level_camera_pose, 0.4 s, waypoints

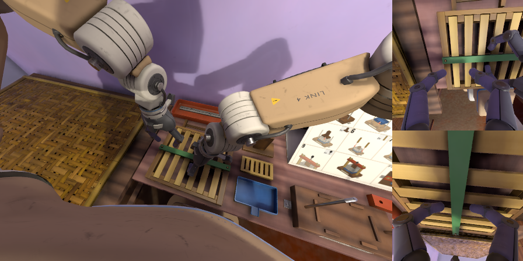R -11 475 203, -30 93 19, -32 9 -94, 45, tips 0 -32 130, 0 29 130. L -98 391 227, 0 100 0, 94 0 -33, 45, tips 0 31 146, 0 -30 147. Base. Head 16 55. Camera 496, 0 82 57, 100 0 0
R497619301470593519468509406045t500500500i500500500 L475598307500600500594500467045t500500500i500500500 B500500500 E500500

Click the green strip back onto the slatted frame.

R502607297470593519468509406045t500501500i500501500 L470589307500600500594500467045
